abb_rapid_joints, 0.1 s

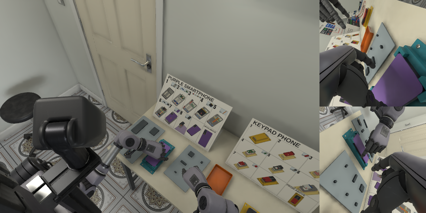R joints 15 25 116 -120 83 106, 482 -162 142, 57 3 -82, 8 99 8, 72, tips 15 -13 123, 26 105 125, 5 44 74, -11 40 66, -27 38 59. L joints 10 0 106 -140 78 91, 510 61 54, 57 -4 -82, -9 99 -11, 53, tips 15 0 124, 25 -93 126, 5 -44 74, -11 -40 66, -27 -38 59. Torso joints 379. Base. Camera 131 -240 1021, 50 41 -76, 64 -77 1
T_ROB_R: MoveAbsJ [15.0,24.6,116.1,-120.1,82.8,105.9], vmax, fine, tool0;
T_ROB_R: g_MoveTo 71.9;
T_ROB_R: Set_thumb [14.9,-12.6,122.9];
T_ROB_R: Set_index [25.8,104.7,124.7];
T_ROB_R: Set_middle [5.0,43.7,73.9];
T_ROB_R: Set_ring [-11.3,40.1,65.6];
T_ROB_R: Set_little [-27.1,37.7,59.4];
T_ROB_L: MoveAbsJ [9.6,-0.2,106.2,-140.3,78.3,90.6], vmax, fine, tool0;
T_ROB_L: g_MoveTo 52.7;
T_ROB_L: Set_thumb [14.6,-0.3,124.4];
T_ROB_L: Set_index [24.7,-92.6,125.6];
T_ROB_L: Set_middle [5.0,-43.5,74.1];
T_ROB_L: Set_ring [-11.3,-40.2,65.6];
T_ROB_L: Set_little [-27.0,-37.6,59.3];
Set_torso [379.1];
Set_base [0.0,0.0,0.0];

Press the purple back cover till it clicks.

T_ROB_R: g_MoveTo 71.3;
T_ROB_R: Set_thumb [15.6,-11.8,122.4];
T_ROB_R: Set_index [25.8,104.4,124.6];
T_ROB_R: Set_middle [5.0,43.6,73.6];
T_ROB_R: Set_ring [-11.5,40.1,65.3];
T_ROB_R: Set_little [-27.1,37.6,59.5];
T_ROB_L: MoveAbsJ [9.1,-3.8,105.4,-140.8,77.2,89.2], vmax, fine, tool0;
T_ROB_L: g_MoveTo 52.9;
T_ROB_L: Set_thumb [14.7,0.3,124.4];
T_ROB_L: Set_index [24.2,-92.8,125.6];
T_ROB_L: Set_middle [5.0,-43.5,74.3];
T_ROB_L: Set_ring [-11.4,-40.2,65.2];
T_ROB_L: Set_little [-27.1,-37.6,58.5];
